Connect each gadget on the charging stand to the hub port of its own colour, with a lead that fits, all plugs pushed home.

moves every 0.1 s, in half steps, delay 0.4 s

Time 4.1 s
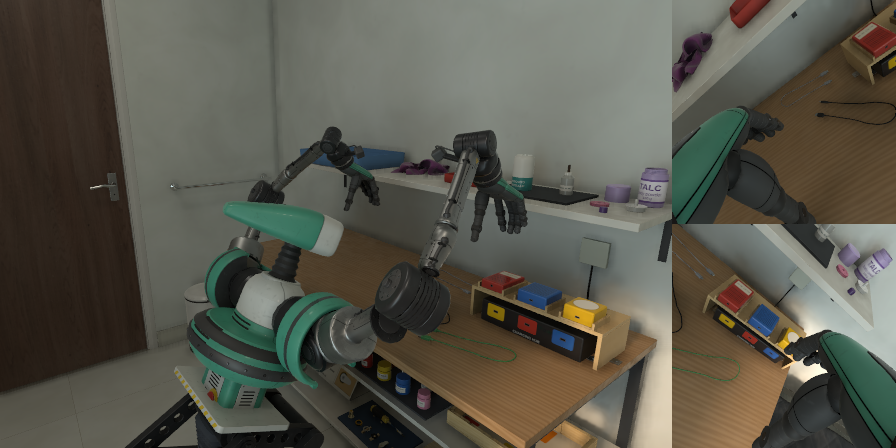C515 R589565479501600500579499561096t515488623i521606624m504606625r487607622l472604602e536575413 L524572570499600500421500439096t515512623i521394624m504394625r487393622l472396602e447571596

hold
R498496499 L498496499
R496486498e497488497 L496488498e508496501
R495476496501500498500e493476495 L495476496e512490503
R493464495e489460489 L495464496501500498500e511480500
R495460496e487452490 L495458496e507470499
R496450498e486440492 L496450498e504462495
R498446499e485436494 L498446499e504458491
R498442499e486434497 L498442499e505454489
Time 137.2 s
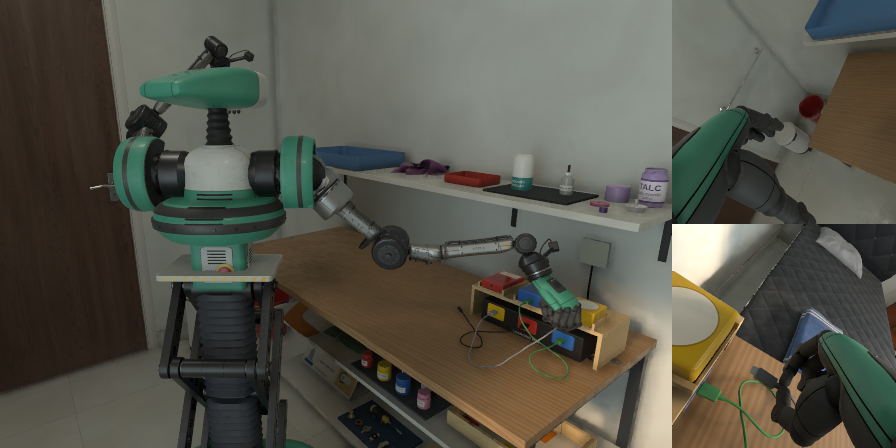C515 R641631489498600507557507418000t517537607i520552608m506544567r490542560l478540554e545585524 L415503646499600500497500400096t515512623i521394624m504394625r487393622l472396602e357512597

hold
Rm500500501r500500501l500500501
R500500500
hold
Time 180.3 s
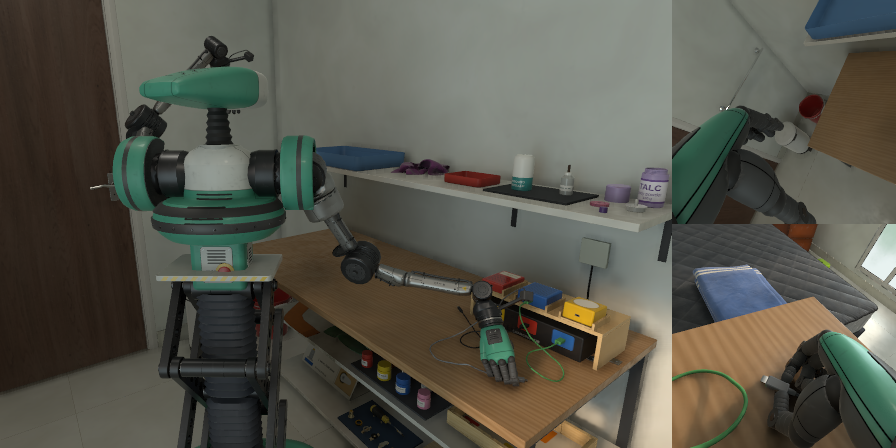C515 R611660476535593489471500404002t518533606i519557607m507544573r490540565l479539559e522605537 L414503646499600500497500400096t515512623i521394624m504394625r487393622l472396602e357512597

Rt501509496i501489495m500500497r500500497l500500498
Rt501511494i502488493m500500497l500500498
Rt502513493i503486492m500500497r500501497l500501498
Rt501515492i502485490m500500497l500501498
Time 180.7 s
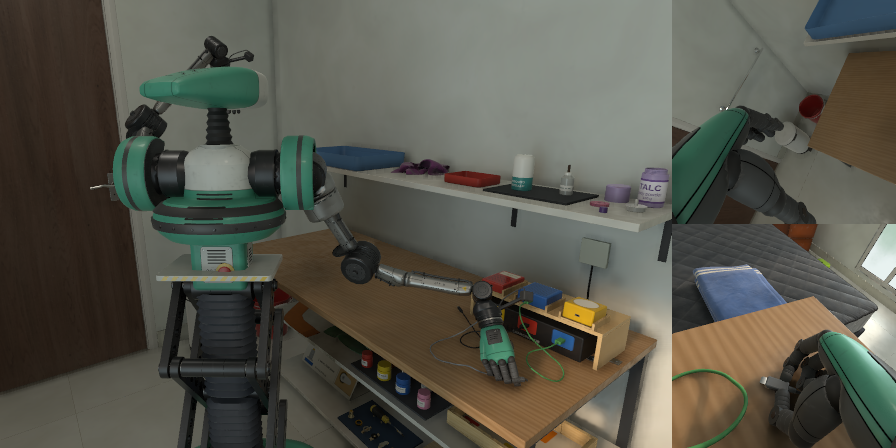C515 R611660476535593489471500404001t518534606i519557608m507544569r490540561l479539555e522605537 L414503646499600500497500400096t515512623i521394624m504394625r487393622l472396602e357512597

R500500500t502515492m500500497
R500494500m500501498r499501499l500501499
R500486500
R501472498501496498500t501511494i502488493m500501499r500501499l500501499
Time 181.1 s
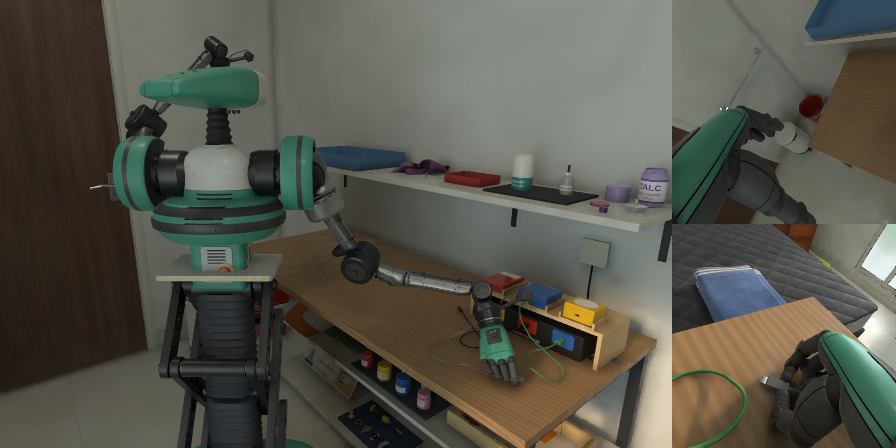C515 R611660476535593489471499404001t518534606i518557608m507544565r490541558l479540552e522605537 L414503646499600500497500400096t515512623i521394624m504394625r487393622l472396602e357512597

R499460497501488498500t501506497i501493496r500501499l500501499
R502448494500472500500
R507444494500456500500r500502499
R518444499498444499500
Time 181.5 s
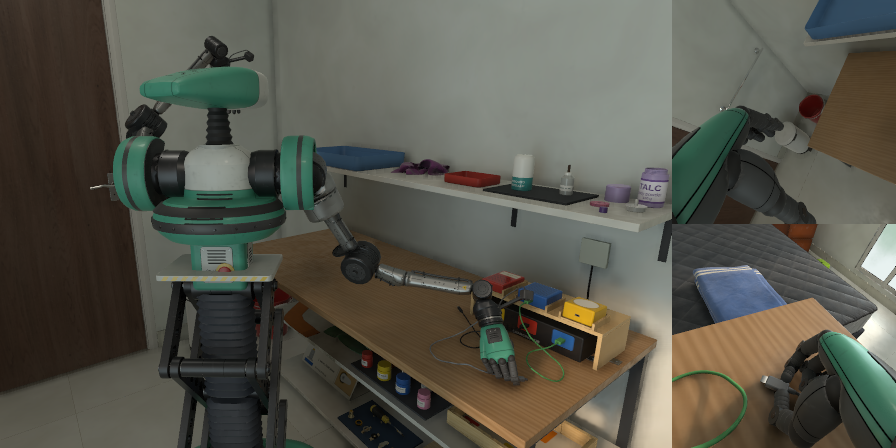C515 R611658476535593489471500404002t518534606i519557608m507545563r490541557l478541551e521605538 L415503646499600500497500400096t515512623i521394624m504394625r487393622l472396602e357512597

R532448507498438499500
R549450518500440500500
R560450527500446500500t500507496i501492495
R572450536500450500500t500506497i501492496
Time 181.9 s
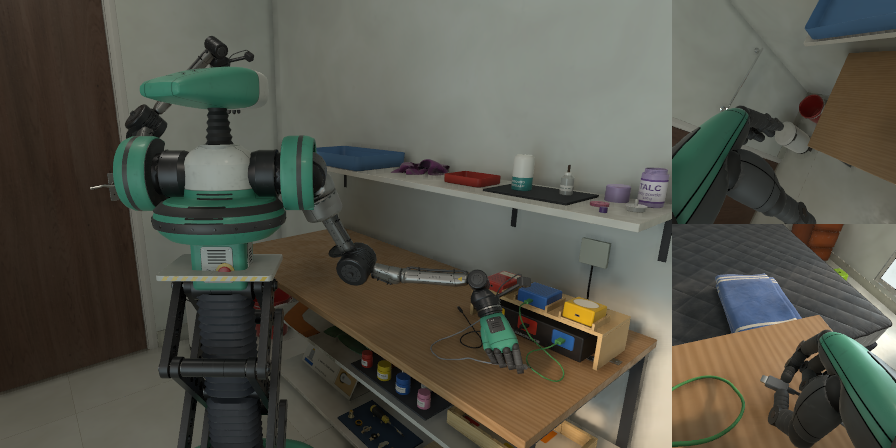C515 R612648476537593498493500400002t519534606i519557608m507545562r490543556l478542550e516608537 L414503646499600500497500400096t515512623i521394624m504394625r487393622l472396602e357512597

R576456542500454500500t500508496i501491495
R575464544501460498500t501510495i502490494
R568474541501468498500t501511494i502488492
R550488531500480500500t501513493i502487491
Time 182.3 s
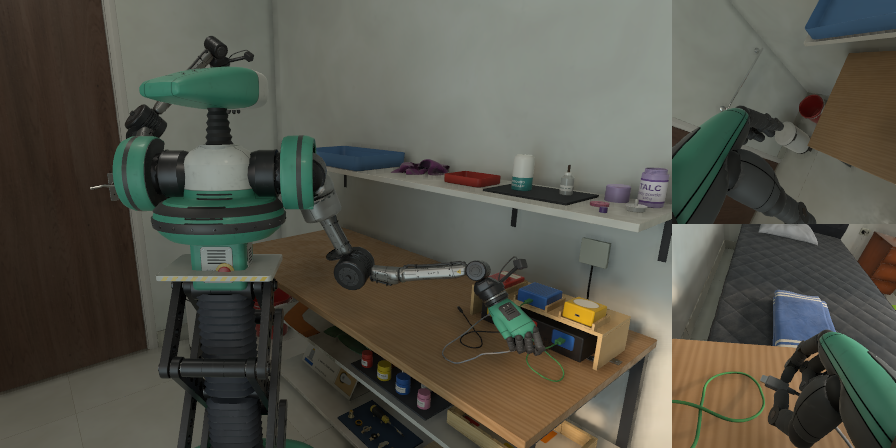C515 R622638480535593512532500405002t519534606i519557608m507545562r490544555l478542550e519607531 L414503646499600500497500400096t515512623i521394624m504394625r487393622l472396602e357512597

R535496521500490500500t501514493i500486491
R515502511t502513493
Rt502508496i500491494
R500500500t501506497i501492496
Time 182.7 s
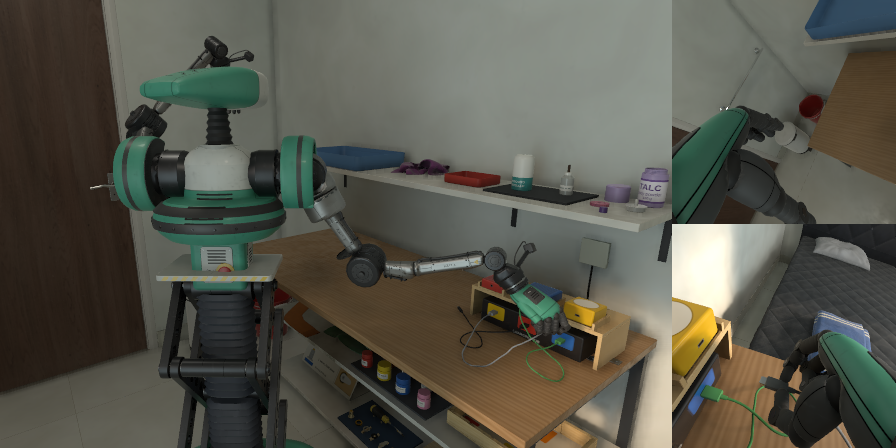C515 R636632489531593520555500417002t518534606i523556608m507545562r490544555l478542550e528602526 L415503646499600500497500400096t515512623i521394624m504394625r487393622l472396602e357512597

hold
hold
R508498501502496501500
R519496506502494501500
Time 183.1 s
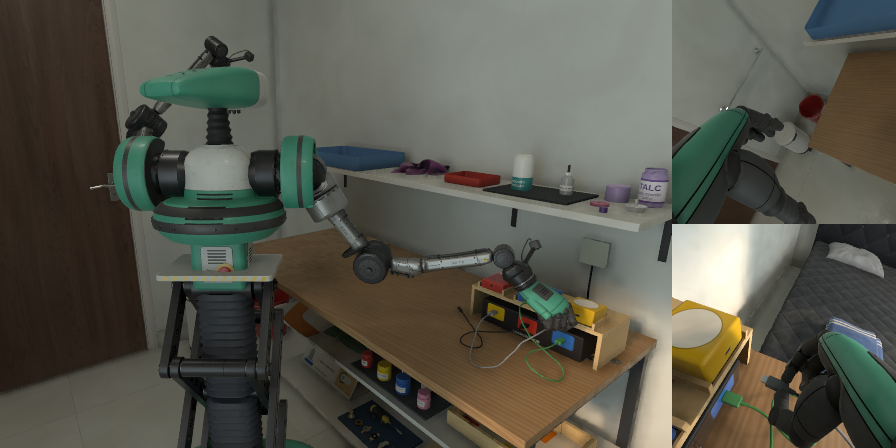C515 R639632491531593521557500418002t519534607i518557608m507545562r490544555l478542550e529601526 L415503646499600500497500400096t515512623i521394624m504394625r487393622l472396602e357512597

R531494509503494499500
R536494513503494499500
R534494512502494501500
R530494512
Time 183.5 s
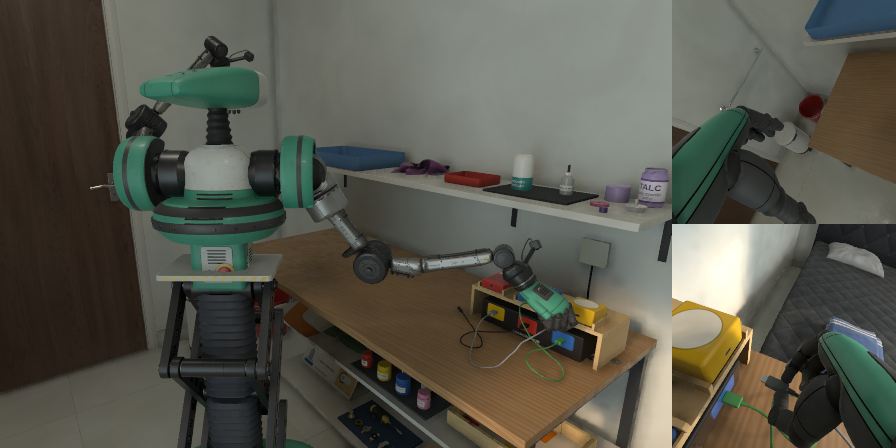C515 R640632491530593523559501419002t519534607i518557609m507545562r490544555l478542550e531599526 L414503646499600500497500400096t515512623i521394624m504394625r487393622l472396602e357512597

R521496511500498500500
R514498508
R507500505
hold
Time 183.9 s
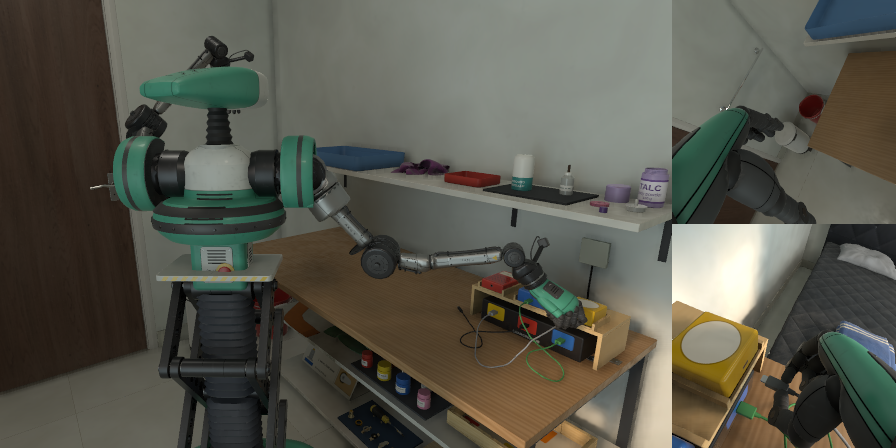C515 R647631494529592525562502421002t519534607i518557609m507545562r490544555l478542550e536595524 L415503646499600500497500400096t515512623i521394624m504394625r487393622l472396602e357512597

hold
hold
R500500500
R503502499
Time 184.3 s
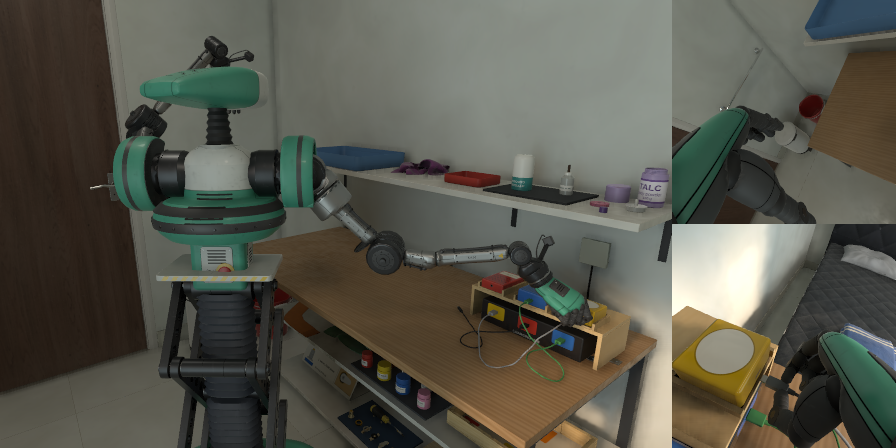C515 R650630495529592525562502422002t519534607i518557609m507545562r490544555l478542550e538593524 L415503646499600500497500400096t515512623i521394624m504394625r487393622l472396602e357512597

R504502500
R504502502
R504500502
R504500502
hold
R501500503
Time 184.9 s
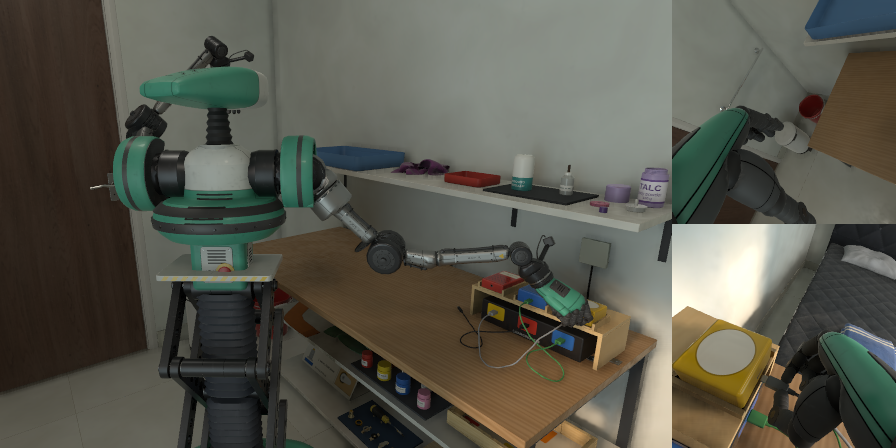C515 R650631495529592525562502422002t519534607i518557609m507545562r490544555l478542550e538593524 L415503646499600500497500400096t515512623i521394624m504394625r487393622l472396602e357512597

hold
hold
R500498500
hold
